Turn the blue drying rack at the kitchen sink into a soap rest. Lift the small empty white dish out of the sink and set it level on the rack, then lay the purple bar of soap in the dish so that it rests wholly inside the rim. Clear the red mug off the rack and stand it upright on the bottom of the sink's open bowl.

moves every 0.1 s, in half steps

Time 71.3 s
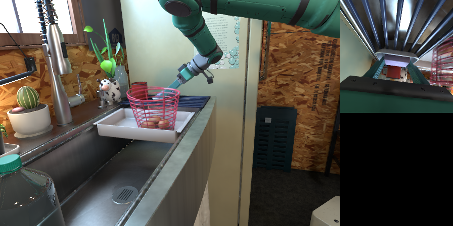C518 R491558493428564526466500406079e510469393

hold
hold
R500502500500500500510
R500502500500500500509
hold
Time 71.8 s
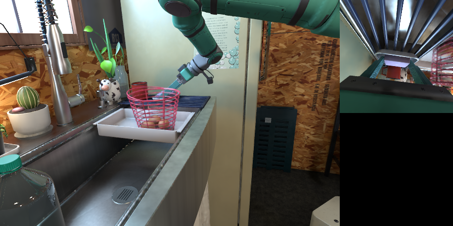C518 R491558493428565526466500406088e510470393

hold
hold
hold
R500488500
R500474500
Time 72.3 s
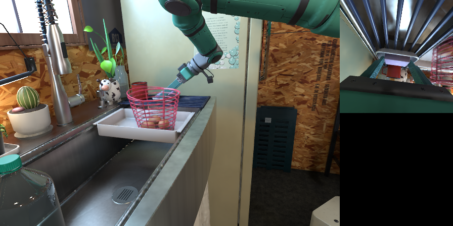C518 R491557493428564526466500406088e511469393

R498460501499504498500
R497450502495508496500
R484448509491516489500e501468461
R471454514489524484505e490494446
R458462514488528482500e490500446
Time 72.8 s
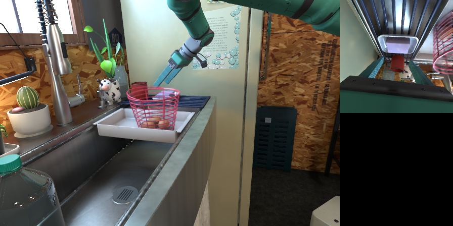C518 R488545494436571530455497411092e511462384

R451468516488530482507e496494461
R446472514488530482500
R446476514488530482500
R445478517489530484500
R445484517487528484500
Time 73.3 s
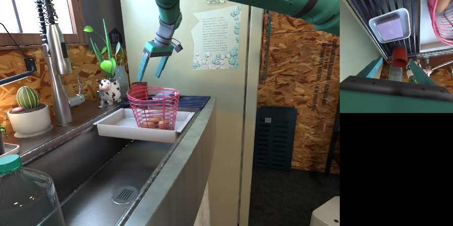C518 R472537499461585535430497429099e510462378

R448490518487526484500
R453496519488524486500
R462504519492518490500
R471508518496512493500
R479512512
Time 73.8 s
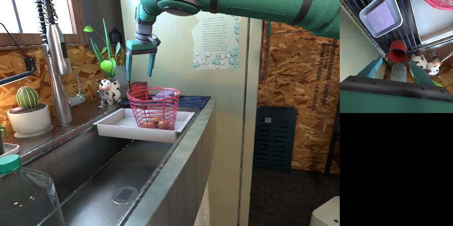C518 R462538504477591533419501442099e509470388

R490514508498502501500
R495508503
hold
hold
R502500499
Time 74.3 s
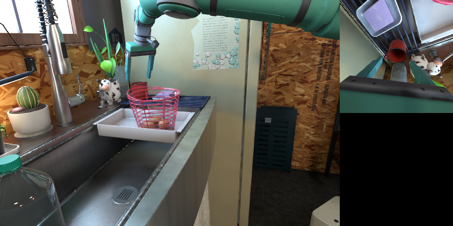C518 R461539505477591533418500442099e509472390

R502502499
R500512500
R497524499
R499538498
R500546500
